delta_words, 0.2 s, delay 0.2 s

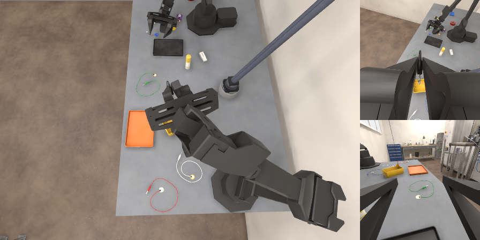R -98 703 670, -23 6 -97, -97 -4 23, 66. L -14 396 208, -29 58 76, 94 1 35, 6. Camera 847, 2 95 31, 100 -2 0

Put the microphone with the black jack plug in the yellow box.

R right 0 tipaway 0 L right 39 down 40 away 20 tipaway 0 close 4
